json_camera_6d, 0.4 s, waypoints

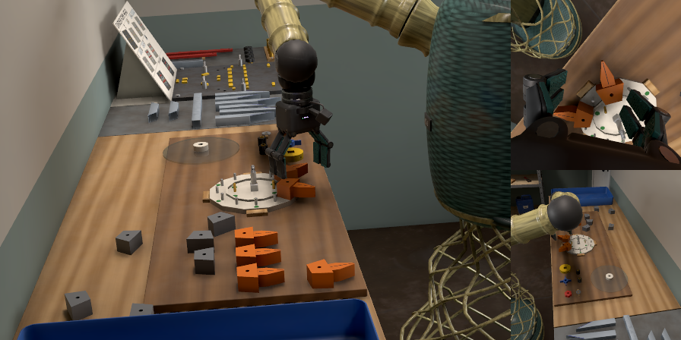R 96 -6 1710, 6 93 35, -87 22 -44, 97. Camera 704, -6 -93 -36
{"arm": {"position": [0.096, -0.006, 1.710], "rotation": [0.490, 0.282, -0.825, -0.870, 0.222, -0.441], "gripper": 0.097}}

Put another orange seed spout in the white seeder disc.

{"arm": {"position": [0.109, 0.046, 1.574], "rotation": [0.385, 0.309, -0.870, -0.921, 0.188, -0.341], "gripper": 0.097}}
